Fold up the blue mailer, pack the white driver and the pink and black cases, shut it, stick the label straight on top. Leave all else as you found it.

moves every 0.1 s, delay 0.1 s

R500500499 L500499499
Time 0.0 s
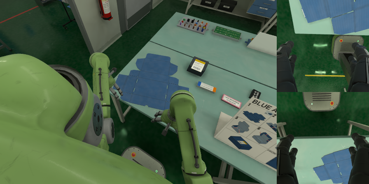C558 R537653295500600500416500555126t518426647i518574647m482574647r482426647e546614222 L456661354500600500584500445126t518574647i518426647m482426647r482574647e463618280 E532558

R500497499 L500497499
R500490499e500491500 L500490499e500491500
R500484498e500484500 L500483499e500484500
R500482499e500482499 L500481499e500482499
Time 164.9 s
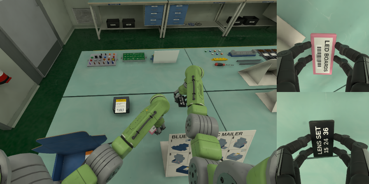C551 R577674370500600500400500505044t518469646i518529646m482530646r482470646e559612294 L523675322500600500433500574049t518533646i518468646m482468646r482533646e470618266 E500552

hold
B496503502
B489510505
B481517509
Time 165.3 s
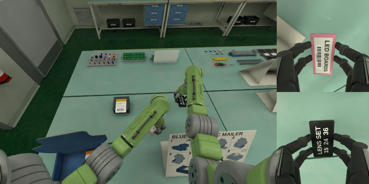C551 R576674369500600500400500505044t518469646i518529646m482530646r482470646e559612293 L523675322500600500433500574049t518533646i518468646m482468646r482533646e470618266 E500552

B473523513
B466529517
R497496496 B459535519
B455539521
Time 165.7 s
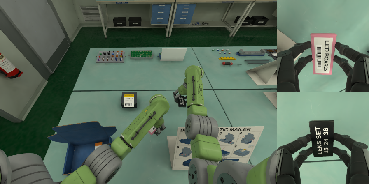C551 R576674369500600500400500505044t518469646i518529646m482530646r482470646e561612294 L523675321500600500433500574049t518533646i518468646m482468646r482533646e471618267 E500552

B451541524
B448543525
B447545525
B448545525
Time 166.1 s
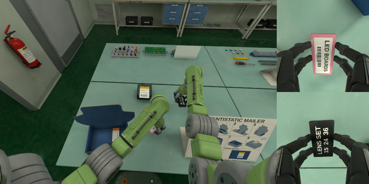C551 R577674369500600500400500505044t518469646i518529646m482530646r482470646e563612296 L524675322500600500433500574049t518533646i518468646m482468646r482533646e473618268 E500552

B448543525
B451541524
B456538522
B461533519
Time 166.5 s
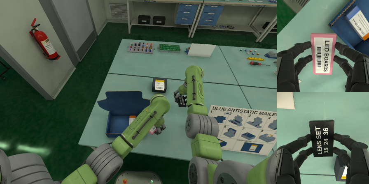C551 R577673370500600500400500506044t518469646i518529646m482530646r482470646e561612295 L524675323500600500433500574049t518533646i518468646m482468646r482533646e471618267 E500552

B467528516
B474522512
B482516509
B489509505
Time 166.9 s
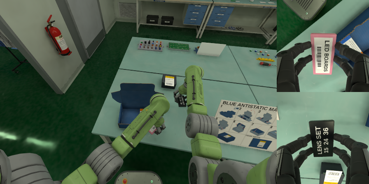C551 R577673371500600500400500505044t518469646i518529646m482530646r482470646e562612296 L524675323500600500433500574049t518533646i518468646m482468646r482533646e472618269 E500552

hold
hold
hold
hold
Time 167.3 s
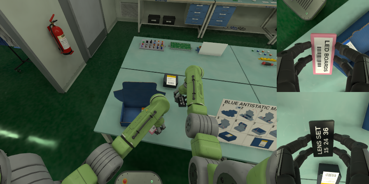C551 R577674370500600500400500505044t518469646i518529646m482530646r482470646e559612294 L523675323500600500433500574049t518533646i518468646m482468646r482533646e470618266 E500552

hold
hold
hold
hold
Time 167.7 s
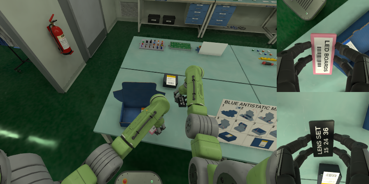C551 R577674370500600500400500505044t518469646i518529646m482530646r482470646e560612294 L524675322500600500433500574049t518533646i518468646m482468646r482533646e470618266 E500552

hold
hold
R498499496 L494500504500497500500
R495499491 L487500508500493500500
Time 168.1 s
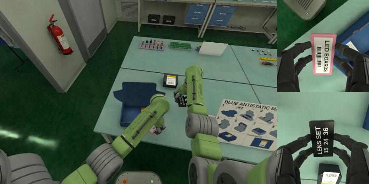C551 R577674370500600500400500505044t518469646i518529646m482530646r482470646e559612294 L523675322500600500433500574049t518533646i518468646m482468646r482533646e470618266 E500552

R491500486 L480500512500489500500
R489501482 L476500516500486500500
R488501480 L475500518501484500500
R488502480 L475500519501484500500
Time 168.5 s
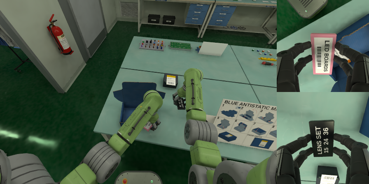C551 R573674364500600501400500505044t518469646i518529646m482530646r482470646e558614289 L515676329500600500421500561049t518533646i518468646m482468646r482533646e468618268 E500552

R487502481 L475501519500485500500
R486502482 L476501519500485500500
R485502484 L476501519501485500500
R483501486 L475500519501485500500
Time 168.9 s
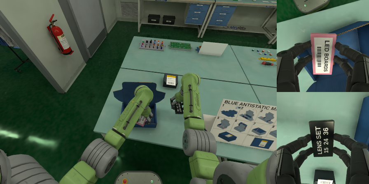C551 R568675357500600501400500506044t518469646i518529646m482530646r482470646e555617281 L505676338500600500409500542049t518533646i518468646m482468646r482533646e466617271 E500552

R481501487 L475502518500485500500
R480501489 L476505518500485500500
R479501490 L479510517501485500500
R479500492 L481516515501486501500
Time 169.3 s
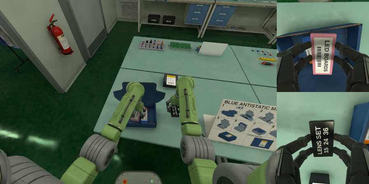C551 R560676352500600501400500506044t518469646i518529646m482530646r482470646e552618275 L496678346500600499402501521049t518533646i518468646m482468646r482533646e464617275 E500552

R479501492 L486522511501489500500
R479501493 L491525508501492500500
R482500494 L496525504
R487500495 L498523501
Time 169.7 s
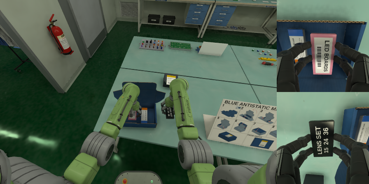C551 R551677349501600500400501506044t518469646i518529646m482530646r482470646e549619272 L491689351500600500400500506049t518533646i518468646m482468646r482533646e463620279 E500552

R492499497 L500520499501500500500
L500518499
L500517499
L500517499
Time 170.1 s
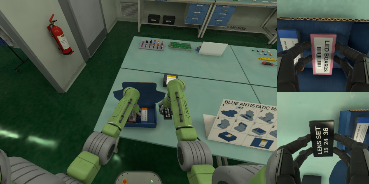C551 R549677349500600500400500505044t518469646i518529646m482530646r482470646e548619271 L491697352500600500400500506049t518533646i518468646m482468646r482533646e463622280 E500552

L500513499
L500508499t500487497i500519495m500519495r500481495
Lt500496499i500507499m500507499r500493499
Lt500501500i500499500m500499500r500501500
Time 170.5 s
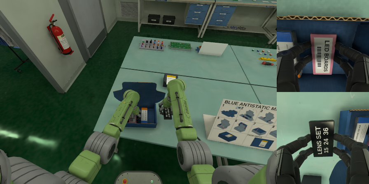C551 R549677349500600500400500505044t518469646i518529646m482530646r482470646e548619271 L491702351500600500400500506050t518534646i518468646m482468646r482534646e463623281 E500552

Lt500501500i500499500m500499500r500501500
Lt500501500i500498500m500498500r500501500
Lt500502500i500498500m500498500r500502500
Lt500506500i500494500m500494500r500505500
Li500494500m500494500r500505500
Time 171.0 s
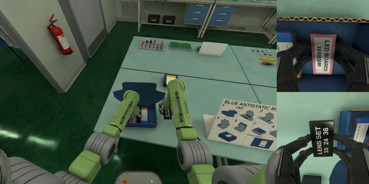C551 R549677349500600500400500505044t518469646i518529646m482530646r482470646e548619271 L491702351500600500400500506058t518537646i518464646m482464646r482537647e463624280 E500552

hold
hold
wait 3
R500500499
hold
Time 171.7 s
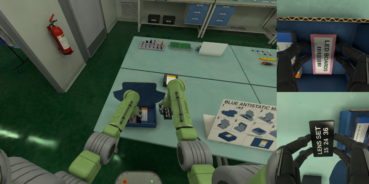C551 R549677349500600500400500505044t518469646i518529646m482530646r482470646e548619271 L491702351500600500400500506066t518541646i518459646m482460646r482540646e463624280 E500552

hold
hold
L500486499
L499469499
L498452499500501500500
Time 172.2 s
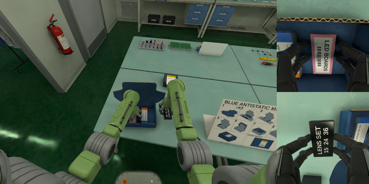C551 R549677349500600500400500505044t518469646i518529646m482530646r482470646e548619271 L491700351500600500400500506066t518541646i518459646m482460646r482541646e463623280 E500552

R498499499 L493445499500504499500t500497500i500503500m500503500r500497500
R488499500 L479450500503514496500t500491500i500508500m500508500r500492500
R474500501 L464462500505524494500t500488500i500512500m500512500r500488500
R458500502 L455476500506530492500t500488500i500512500m500512500r500488500
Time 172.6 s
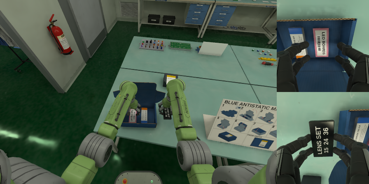C551 R545677349500600500400500505044t518469646i518529646m482530646r482470646e546619272 L485678352504600504402503519055t518535646i518464646m482464646r482536647e457618275 E500552

R447499503 L451484501507533492500t500499500i500501500m500501500r500498500
R442499503 L451489501507533492500t500495499i500508498m500508498r500492498
R441500504 L454487503507533492500t500498500i500502500m500502500r500498500
R442500504 L462482506507533492500t500496500i500504500m500504500r500496500
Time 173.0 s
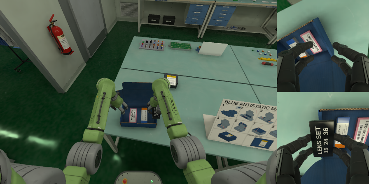C551 R524677351501600500400501506044t518469646i518529646m482530646r482470646e540617277 L466671353520598508422510562038t518527646i518473646m482473646r482527646e450620272 E500552

R443500504 L469476510507533492500t500500501
R444503503500501501500 L477469514507532492500t500493498i500511497m500511497r500489497
R448508503 L483464518508532491500t500499500i500501500m500501500r500499500
R461520504 L487461522508533491500t500496499i500505499m500505499r500495499
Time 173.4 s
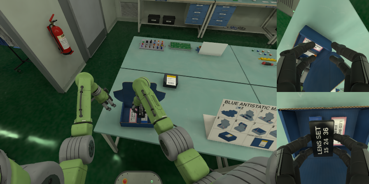C551 R503678353501600500400501506044t518469646i518529646m482530646r482470646e532614282 L455662357534594506456510589032t518524646i518477646m482477646r482523646e445616278 E500552

R478531504t500516496i500475491m500476493 L490464524507531492500t500502502i500496502m500496502r500504502
R492534502 L498478528506524494500t500501501
R499530501 L506496529504516496500t500502501
R502525499 L511508525502508499500
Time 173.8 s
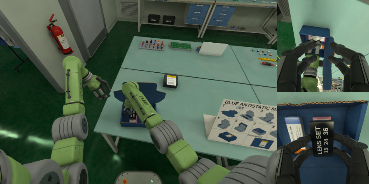C551 R491689355501600499400501506044t518469646i518529646m482530646r482470646e526615287 L452649368546589498499503600030t518523647i518477646m482477646r482522646e440605294 E500552

R503520498 L511512518
R502513498 L507509508
R502508498t500512497i500481495m500481495r500519495 L503503501
Rt500504499i500493499m500494499r500507499 L501500498501499500500
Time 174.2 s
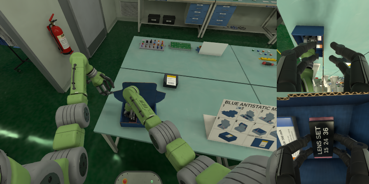C551 R491699355500600500400500506044t518469646i518529646m482530646r482470646e525617287 L454653376547588495507502600032t518524647i518476647m482476647r482523647e439604303 E500552

R501500499t500499500i500501500m500501500r500499500
Rt500499500i500501500m500501500r500499500
Rt500499500i500502500m500502500r500499500
Rt500498500i500502500m500502500r500498500
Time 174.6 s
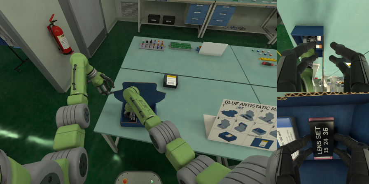C551 R491699355500600500400500506048t518467646i518531646m482532646r482468647e525618288 L455653376547588496506501600032t518524647i518476647m482476647r482523647e439605303 E500552

Rt500494500i500506500m500506500r500494500
Rt500494500i500507500m500506500r500494500
Rt500496500
hold
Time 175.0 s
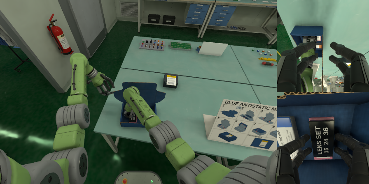C551 R491700355500600500400500506058t518462646i518536646m482536646r482463647e525618288 L455653376547588496506501600032t518524647i518476647m482476647r482523647e439605303 E500552

hold
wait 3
R502499499 L503499498
hold
hold
